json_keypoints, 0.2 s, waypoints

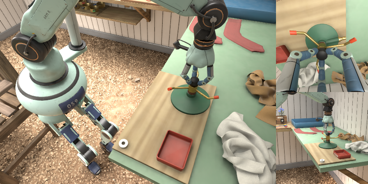R 517 258 945, 0 0 -100, 55 84 0, 26, tips 0 -21 146, 17 10 146, -19 10 146. Base. Camera 656 -232 1417, -44 51 -74, 80 60 -6
{"arm": {"points": [517.3, 258.1, 1064.9, 504.8, 238.7, 944.9, 529.8, 276.9, 944.8], "thumb": [0.0, -20.6, 145.9], "index": [17.1, 10.4, 146.0], "middle": [-19.3, 10.3, 145.6]}, "base": [0.0, 0.0, 0.000]}

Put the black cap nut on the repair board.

{"arm": {"points": [517.6, 258.1, 1066.1, 515.8, 242.4, 946.2, 519.8, 273.2, 946.1], "thumb": [0.0, -6.8, 139.9], "index": [-0.6, -0.6, 136.0], "middle": [-2.2, 1.5, 136.6]}, "base": [-0.4, 0.0, 0.000]}
